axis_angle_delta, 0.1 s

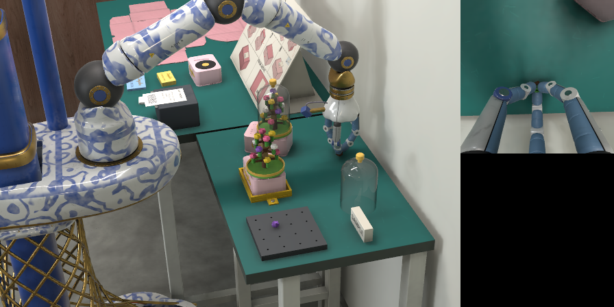R 633 -4 25, -1 1 -100, 51 86 1, 4, tips 0 -11 147, 9 5 147, -8 5 147. Base. Camera 88 -1597 1053, 14 84 -53, 98 -19 -5

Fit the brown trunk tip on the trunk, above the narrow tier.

position: -0.9 -0.4 1.8; rotation: 0.00 0.01 -1.00 1.5; gripper: 0.0; thumb: 0.0 0.3 -0.1; index: -0.5 -0.2 -0.2; middle: 0.4 -0.2 -0.2
